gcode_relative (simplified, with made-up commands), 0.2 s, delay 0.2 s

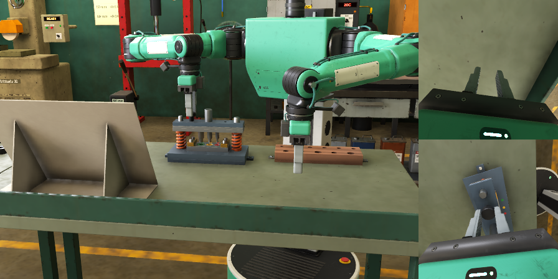R 541 -139 155, 0 0 -100, -95 -30 0, 26. L 706 301 95, 0 0 -100, 92 39 0, 32. Base. Camera 1749 728 474, -80 -53 -27, -55 84 -2

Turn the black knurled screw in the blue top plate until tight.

T1 G91 G1 X0.0 Y0.0 Z0.0 A0.0 B0.0 C0.0 S35.9
